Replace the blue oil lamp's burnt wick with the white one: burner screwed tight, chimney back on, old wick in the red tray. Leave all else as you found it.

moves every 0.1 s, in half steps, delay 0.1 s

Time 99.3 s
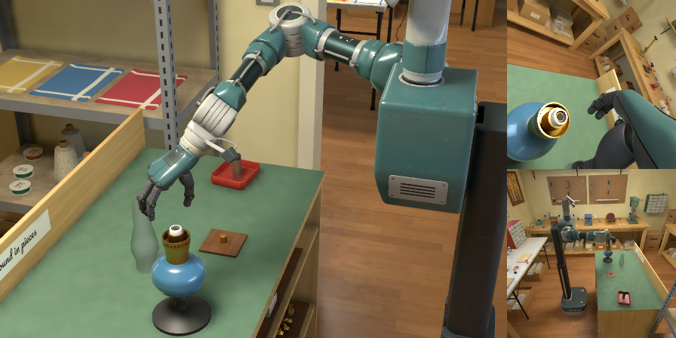C529 R453703581486598514416496446072t514503624i524590625m506591625r490541565l478540557e523632654

R479520556524476518500
R481520558522476518500l501499501
R481520558522476518500
R481520558522476518500
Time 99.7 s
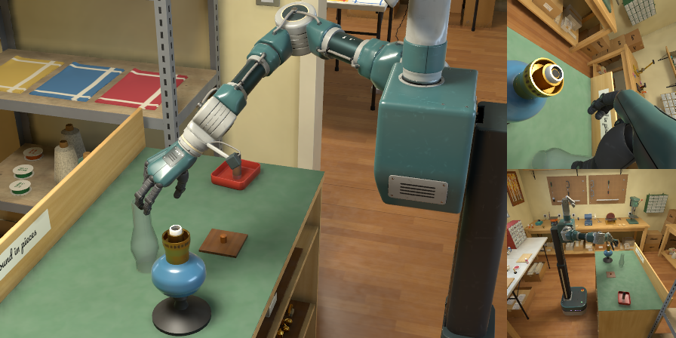C529 R447707594470592527428496431072t515503624i524590625m506590625r490540566l478540559e527633658

R482518552519478516500
R487514537515484513500
R492508521511492507500
R497502508504496504500
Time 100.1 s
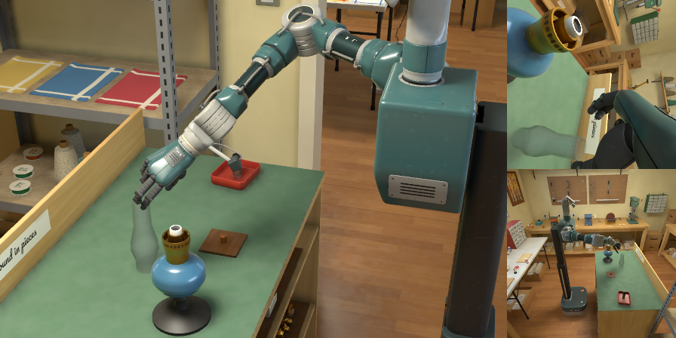C529 R443711606455583533440499420072t515503624i524590625m506590625r490540566l479539560e531635662

Re500494500
hold
hold
R498508498t500504500i500497500m500497500
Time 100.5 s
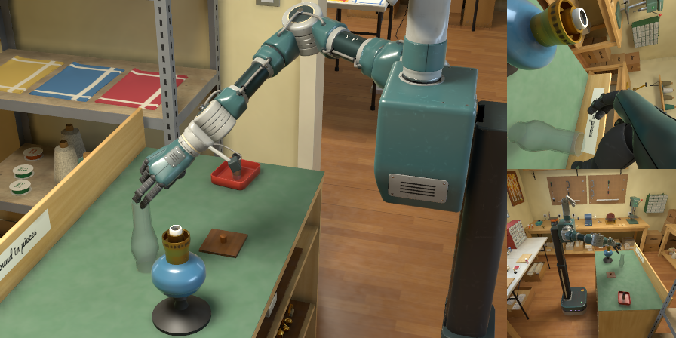C529 R442711608453581534441500419072t515503624i524590625m506590625r490540566l479539560e531634662

R492514501i499498500m500498500
R484524503t501514500i499493500m500494499r500501498l500500498
R479534508t500501500i500499500m500499500r500501500l501500500
R475542512t500510500i500494500m500494500r500500499l500500499
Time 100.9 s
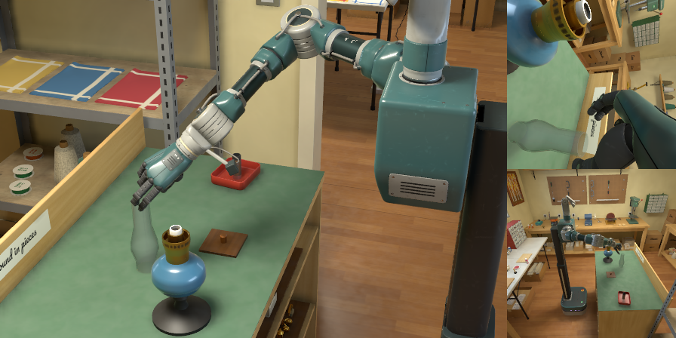C529 R440714609453581534441500419064t515509624i523587625m506587625r490540565l479539559e530636661

R475542512t499496500i501500500m500499500r500500501l500500501
R479536512
R485528509i500502500m500502500
R490518505
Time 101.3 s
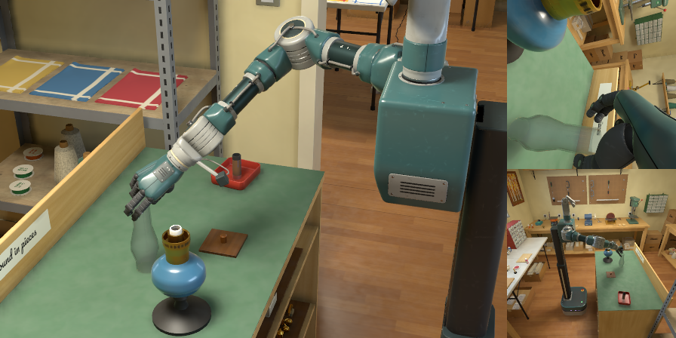C529 R434723612453582534441500419059t515511625i524584625m506584625r490540566l479539559e527642659

R496510502
R500504500
hold
hold
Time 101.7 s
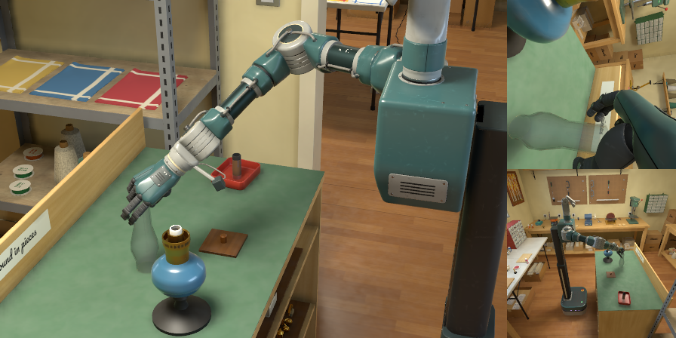C529 R433726613453581534441500419062t515508624i524585625m506585625r490540566l479539559e526644658

hold
Rt500505500i500495500m500495500
hold
Rt500505500i500495500m500495500
Rt500504500i500495500m500495500
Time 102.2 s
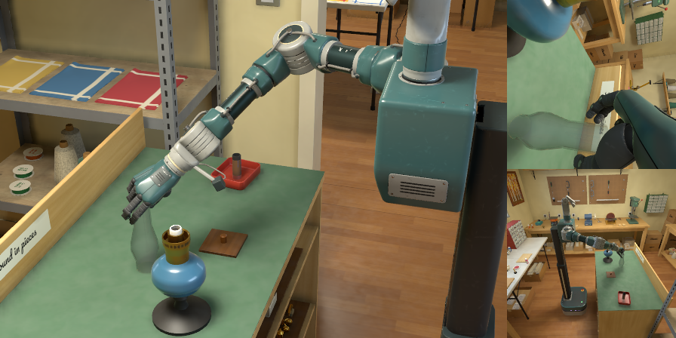C529 R433726613453581534441500419054t515512624i524581625m506581625r490540566l479539559e526644658

Rt500504500i500495500m500495500
Rt500504500i500495500m500495500
Rt500504500i500495500m500495500
Rt500504500i500495500m500495500
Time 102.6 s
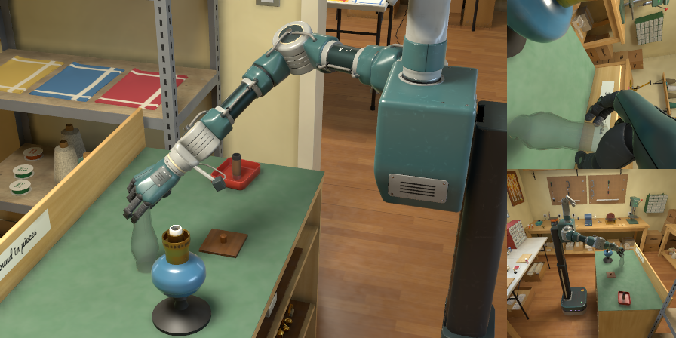C529 R433726613453581534441500419043t515517624i524575625m506575625r490540566l479539559e526644658

Rt500504500i500495500m500495500
Rt501500500i500495500m500495500
Rt500502500i500499500m500499500
Rt501507499i500498499m500499499r500500499l500500499
Rt501513498i499497499m500498499r500500497l501500497
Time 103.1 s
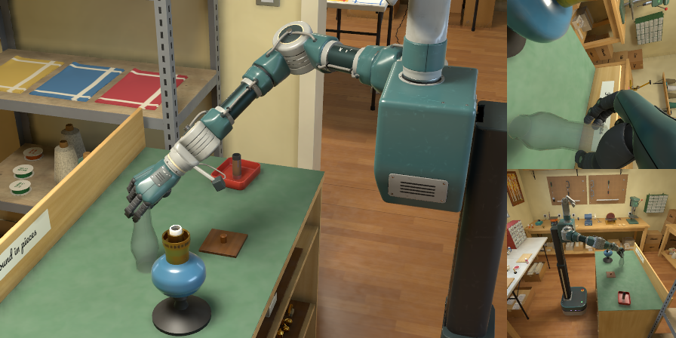C529 R433726613453581534441500419039t515517625i524571626m506570626r490540566l479539559e526644658

Ri499495499m500496499
R502496496i499494499m500495499r500500497l501501497
R502492496m500494498r500500497l501500498
R502480494l500500498
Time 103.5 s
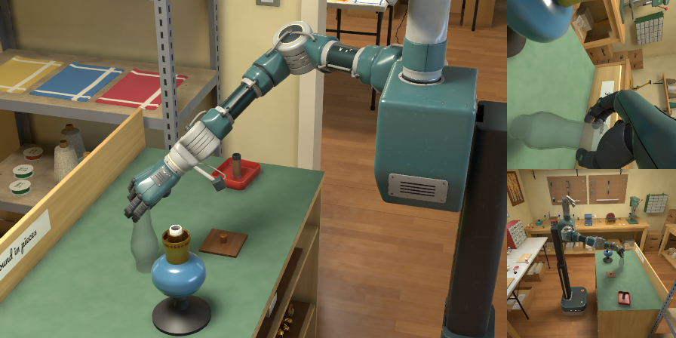C529 R433726613453581534441500419037t515520624i524572625m506571625r490540563l479539556e526644658

R505466492502498500500t500511498r500500497l500500498
R510448481504494500500
R517434466504490498500m500495499r500501497l500501498e493430489
R522424454506488498500e492412481
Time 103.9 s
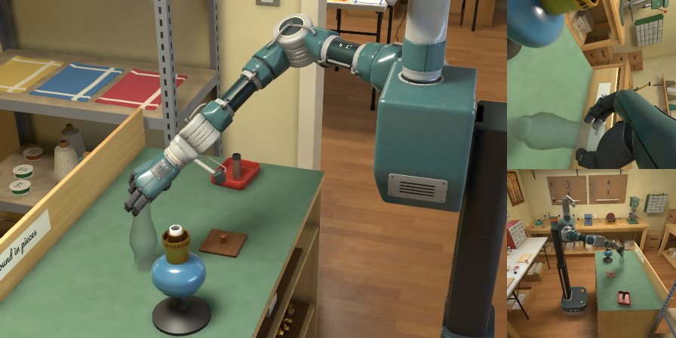C529 R434719612452581534443501418036t515519624i524571625m506571625r490540559l479540554e527638658

R526418448508486497500e496412478
R528416446508484495500r499501498l500501498e503424482
R528416446508484495500e507440487
R526416446506484498500e507444485
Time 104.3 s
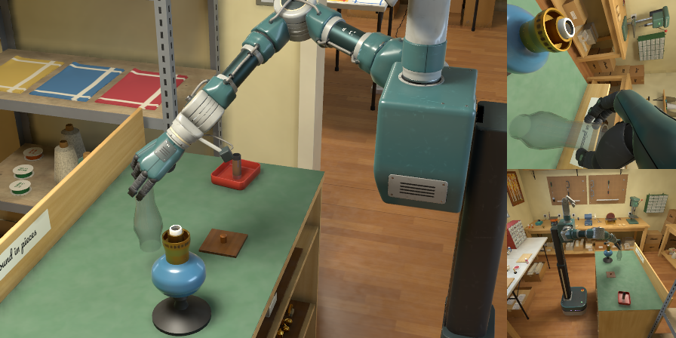C529 R438702601450580533452506413036t515520624i524571625m506571625r490541557l479541552e526621655

R526416446506484498500r500502499e506436475
R527414444508484495500e508432471
R527416442508484495500e510438471
R527416442508482497500e510448475
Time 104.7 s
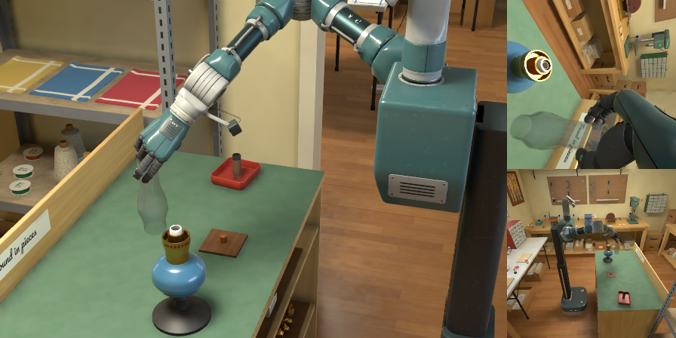C529 R444684590448580530463511408036t515520624i524571625m506571625r490543556l478541551e528608651

R528418446508482497500e510458479
R527426442506484498500e504468478
R531444433506484496500e496476472
R534468425506484496500e489480465
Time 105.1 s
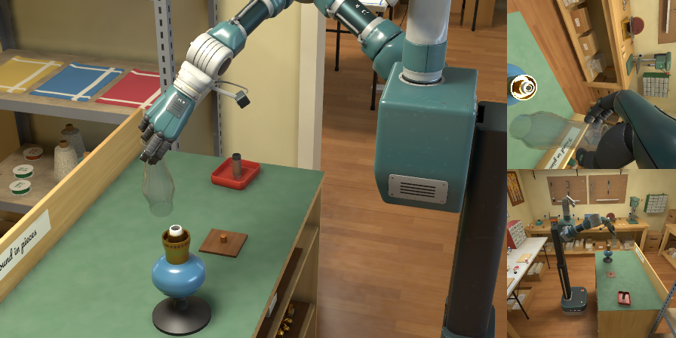C529 R449666577446579528475516404036t515520624i524571625m506571625r490543556l478541551e530597645

R536492421506486498500
R532504429506488498500
R524506450504492500500t499510498
R516504473502496500500
